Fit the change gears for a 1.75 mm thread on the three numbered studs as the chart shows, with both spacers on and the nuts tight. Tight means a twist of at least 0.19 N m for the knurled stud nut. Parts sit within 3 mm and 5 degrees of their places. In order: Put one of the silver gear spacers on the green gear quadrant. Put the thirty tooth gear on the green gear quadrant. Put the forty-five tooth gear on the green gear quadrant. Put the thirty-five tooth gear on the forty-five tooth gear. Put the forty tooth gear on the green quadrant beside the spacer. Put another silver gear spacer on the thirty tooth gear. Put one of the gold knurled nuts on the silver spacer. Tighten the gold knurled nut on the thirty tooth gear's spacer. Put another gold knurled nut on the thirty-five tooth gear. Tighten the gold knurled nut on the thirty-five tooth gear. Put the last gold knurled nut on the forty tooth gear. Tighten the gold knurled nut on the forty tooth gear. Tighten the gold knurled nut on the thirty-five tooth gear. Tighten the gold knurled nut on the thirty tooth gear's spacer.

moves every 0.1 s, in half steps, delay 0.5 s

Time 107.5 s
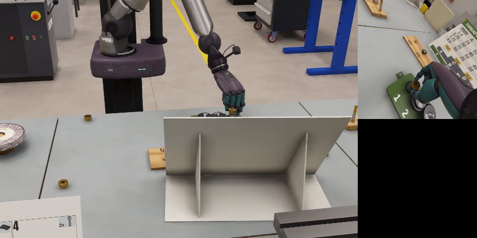C527 R547660572500600500560500420016t511525625i520567625m507545569r490541563l478541556e493538635

Rt513509499i493489496
hold
Rt514509498
Rt513511497i494489495
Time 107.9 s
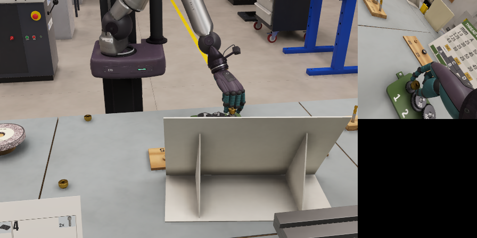C527 R546660572500600500560500420002t500534625i530557625m507545569r490541563l478541556e493538635

Rt513512496
Rt513513495i494488494
Ri495487494
Rt511516495i495486494
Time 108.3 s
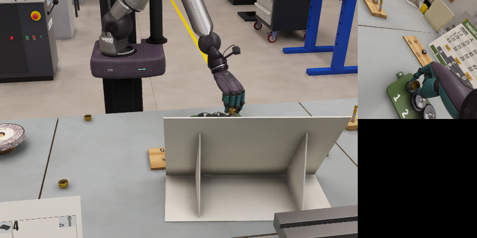C527 R546660572500600500560500420003t504533625i527558626m507545569r490541563l478541556e494538635

Rt510516495i497486495
Rt503499500i497502500
Rt501497499i499505500
Rt500496500i501505500
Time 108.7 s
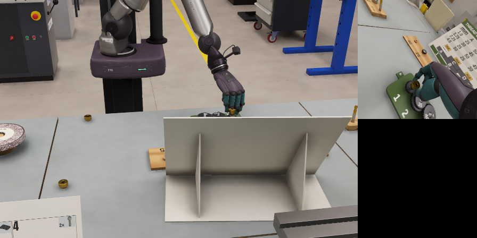C527 R546660572500600500560500420008t509530625i522561626m507545569r490541563l478541556e494538635

Rt496498500i504503500
Rt490501500i510499500
Rt486505500i513495500
Rt487507500i512493500
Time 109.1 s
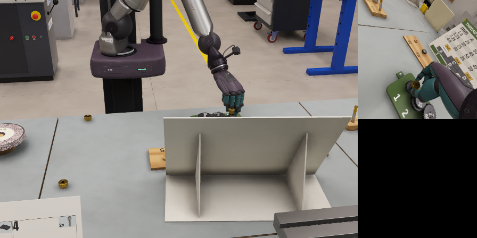C527 R546660572500600500560500420012t514528625i515563625m507545569r490541563l478541556e494538635

Rt496509500i505492499
Rt505512499i497488498
Rt511515498i492485496
Rt514510499i493489496
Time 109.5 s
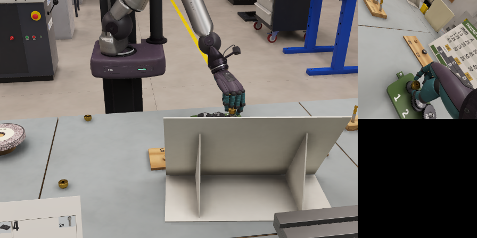C527 R547660573500600500560500420015t508526625i522566625m507545569r490541563l478541556e494538635

hold
Rt513509498
Rt512511497i494489495
Rt512512496
